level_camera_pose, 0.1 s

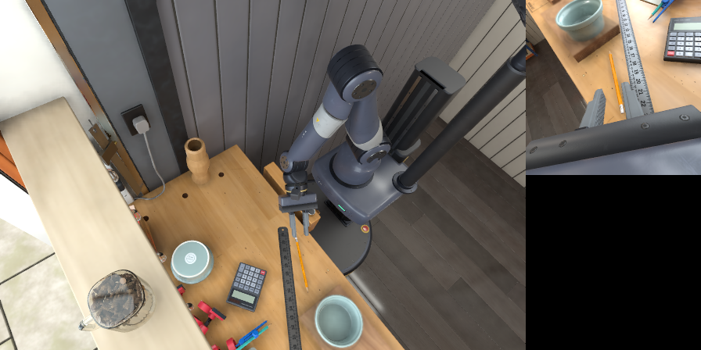R 178 944 321, 13 58 -81, -99 -1 -17, 27. Camera 1020, 6 87 48, 100 -7 0
R545736330513558419401499483027

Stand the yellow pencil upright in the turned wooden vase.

R545737329513559420401499483022
